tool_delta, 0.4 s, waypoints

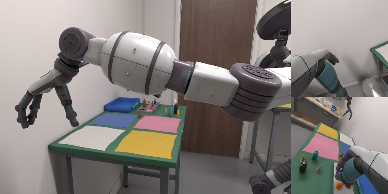R 98 284 1399, 0 100 -1, -58 -1 -81, 6, tips 21 44 153, 30 70 155, 6 70 154. L -288 197 559, 0 100 0, 100 0 -5, 119, tips 21 13 152, 30 -130 154, 6 -130 154. Base. Camera 413, 0 21 98, 100 0 0

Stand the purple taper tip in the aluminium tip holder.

R445428500499499555494t502507498i499495498m500498499 L500500500 B500500500
